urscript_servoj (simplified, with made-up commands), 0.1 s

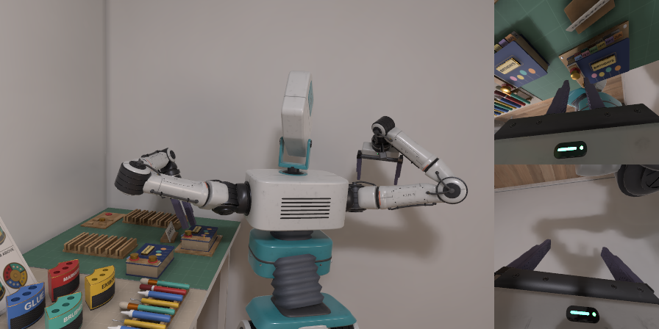R joints 73 135 5 134 -44 109 -120, 152 -391 287, 46 -32 -82, 58 81 1, 128. L joints 52 114 -40 129 136 -99 -106, 178 345 103, -29 -35 -89, 77 -64 0, 36. Torso joints 211. Base. Camera -1096 461 561, 95 -24 -17, -23 -97 6
right: servoj([1.2685, 2.3544, 0.0851, 2.3460, -0.7709, 1.9045, -2.1003])
right: rq_move(0)
left: servoj([0.9016, 1.9957, -0.6970, 2.2569, 2.3803, -1.7351, -1.8441])
left: rq_move(183)
set_torso([0.211])
set_base([0.000, 0.000, 0.0000])

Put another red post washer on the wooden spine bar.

right: servoj([1.2658, 2.3535, 0.0840, 2.3464, -0.7729, 1.9027, -2.0997])
left: servoj([0.8991, 1.9918, -0.6952, 2.2552, 2.3790, -1.7356, -1.8417])
set_base([0.002, 0.000, -0.0345])
